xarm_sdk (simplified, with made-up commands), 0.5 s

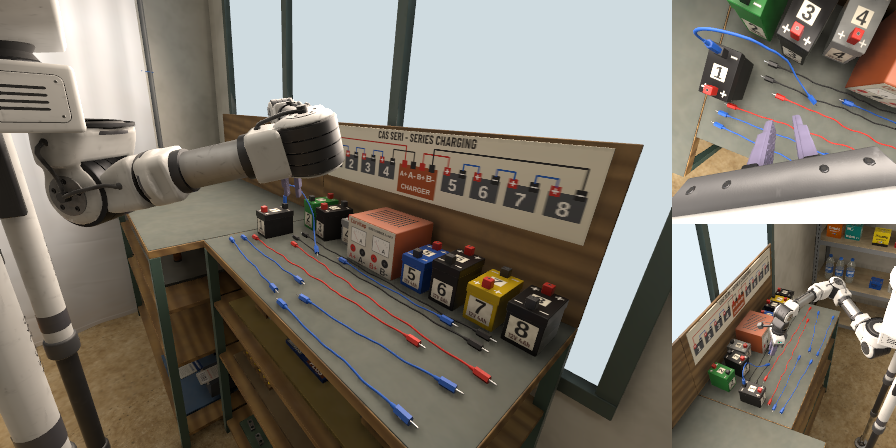R 685 135 190, 20 15 -97, 58 -82 0, 25. Base. Camera 236 -636 410, 59 74 -33, 79 -61 4
arm.set_servo_cartesian([685.3, 134.9, 190.2, -179.8, -14.6, 35.2])
arm.set_gripper_position(192)
base.move(0.0, 0.0, 0.0)

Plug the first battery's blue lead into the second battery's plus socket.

arm.set_servo_cartesian([687.8, 96.2, 154.7, -179.7, -5.5, 45.3])
base.move(0.1, 0.1, 0.0)
